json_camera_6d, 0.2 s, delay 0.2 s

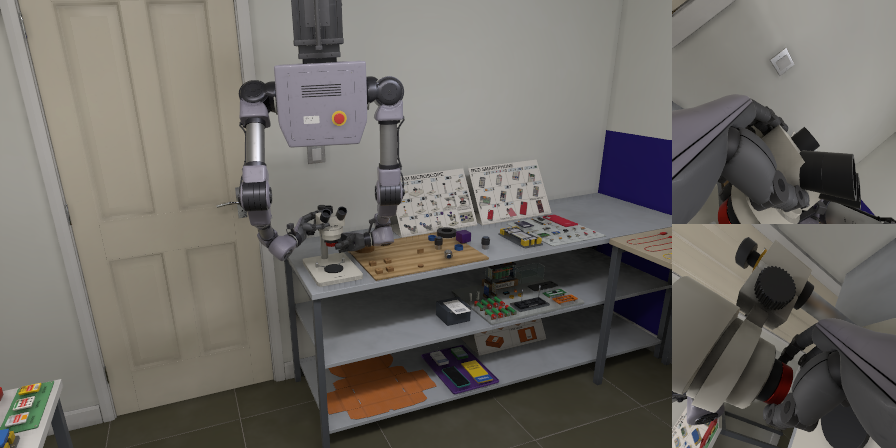R -14 80 1991, -74 26 -63, -66 -9 74, 32, tips 14 15 124, 23 77 126, 5 45 63, -12 42 56, -28 40 51. L -51 -16 1943, 94 -24 22, 31 46 -83, 74, tips 15 -5 125, 25 -97 127, 5 -91 126, -12 -43 56, -28 -40 51. Base. Camera 1639, -5 -94 -33
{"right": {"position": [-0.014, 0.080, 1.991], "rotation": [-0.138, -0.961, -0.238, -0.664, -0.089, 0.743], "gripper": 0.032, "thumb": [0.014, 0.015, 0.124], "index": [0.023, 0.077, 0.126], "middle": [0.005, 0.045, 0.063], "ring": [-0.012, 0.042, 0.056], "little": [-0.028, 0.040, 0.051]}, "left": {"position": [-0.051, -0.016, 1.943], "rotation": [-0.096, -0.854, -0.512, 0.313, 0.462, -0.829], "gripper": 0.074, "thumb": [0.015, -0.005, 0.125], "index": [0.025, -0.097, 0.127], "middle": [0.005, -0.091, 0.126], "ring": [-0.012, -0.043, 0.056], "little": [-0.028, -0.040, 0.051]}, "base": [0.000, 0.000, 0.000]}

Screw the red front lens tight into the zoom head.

{"right": {"position": [-0.013, 0.080, 1.986], "rotation": [-0.030, -0.979, -0.204, 0.090, -0.205, 0.975], "gripper": 0.036, "thumb": [0.014, 0.012, 0.124], "index": [0.023, 0.081, 0.126], "middle": [0.005, 0.044, 0.068], "ring": [-0.012, 0.041, 0.060], "little": [-0.028, 0.039, 0.054]}, "left": {"position": [-0.051, -0.016, 1.943], "rotation": [-0.093, -0.851, -0.517, 0.316, 0.467, -0.826], "gripper": 0.059, "thumb": [0.018, -0.050, 0.116], "index": [0.027, -0.085, 0.129], "middle": [0.003, -0.066, 0.121], "ring": [-0.012, -0.042, 0.056], "little": [-0.027, -0.039, 0.051]}, "base": [0.000, 0.000, 0.000]}
